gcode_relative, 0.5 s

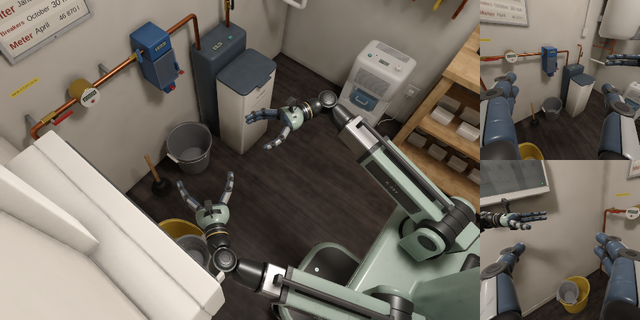R 642 -42 1095, 42 90 -9, 89 -43 -14, 109, tips 0 -64 146, 12 62 147, -12 62 147. L 652 193 1094, 80 -59 -14, -59 -80 3, 126, tips 0 75 145, 12 -74 147, -12 -74 147. Camera 333 435 1951, 30 -37 -88, -77 -64 1

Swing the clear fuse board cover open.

T1 G91 G1 X-46.3 Y74.7 Z44.3 A0.2 B-1.8 C4.7 S78.4
T1 M100 (thumb) 0.0 10.1 0.2
T1 M100 (index) 0.0 -19.1 0.1
T1 M100 (middle) 0.0 -19.1 0.1
